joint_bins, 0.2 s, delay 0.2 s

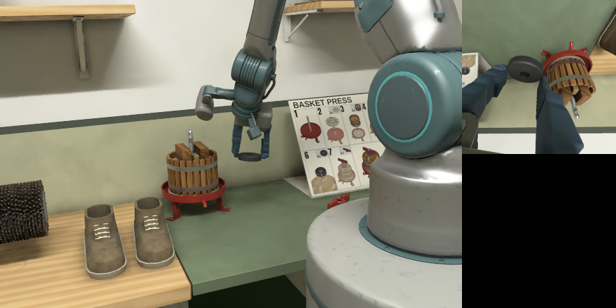R joints -11 30 123 51 -9 -23, 605 86 188, 55 -1 -84, 26 95 16, 55. Torso joints 333. Base. Camera -412 389 470, 93 -26 -26, -28 -96 -4

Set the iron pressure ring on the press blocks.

128 132 104 146 155 70 129 128 128 128 128
